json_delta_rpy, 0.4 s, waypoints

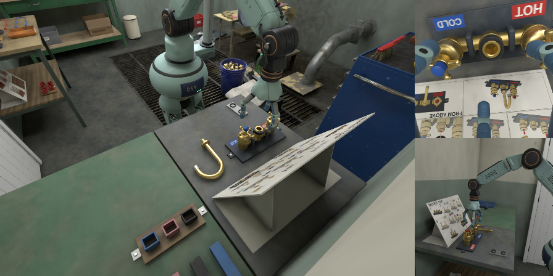R 580 -13 144, 0 -1 -100, 63 77 -1, 105, tips 0 -62 148, 52 30 148, -52 30 148. Base. Camera 919 -479 600, -57 39 -72, 57 82 0

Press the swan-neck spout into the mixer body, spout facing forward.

{"arm": {"position": {"x": 2.5, "y": -47.7, "z": 24.4}, "rotation": {"roll": -0.1, "pitch": 0.2, "yaw": -47.9}, "grip": 0.97, "thumb": {"thumb_x": 0.0, "thumb_y": -16.7, "thumb_z": -1.1}, "index": {"index_x": 13.8, "index_y": 7.8, "index_z": -0.7}, "middle": {"middle_x": -13.5, "middle_y": 8.0, "middle_z": -0.7}}}
